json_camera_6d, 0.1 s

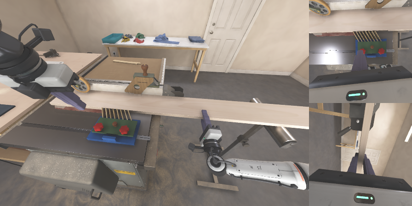R 274 60 576, 15 -69 71, 0 -72 -69, 19. L -260 10 364, 0 47 88, 100 -1 0, 0. Base. Head 0 44. Camera 1373, 0 -72 -69
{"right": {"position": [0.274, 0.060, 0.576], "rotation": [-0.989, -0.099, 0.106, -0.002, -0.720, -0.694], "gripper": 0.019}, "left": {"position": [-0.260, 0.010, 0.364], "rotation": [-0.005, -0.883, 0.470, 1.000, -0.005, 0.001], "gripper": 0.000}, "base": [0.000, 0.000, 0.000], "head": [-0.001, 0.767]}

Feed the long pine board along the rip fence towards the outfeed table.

{"right": {"position": [0.224, 0.055, 0.581], "rotation": [-0.993, -0.080, 0.089, -0.004, -0.722, -0.692], "gripper": 0.000}, "left": {"position": [-0.261, 0.010, 0.364], "rotation": [-0.005, -0.883, 0.470, 1.000, -0.006, 0.000], "gripper": 0.000}, "base": [0.000, 0.000, 0.000], "head": [0.001, 0.767]}
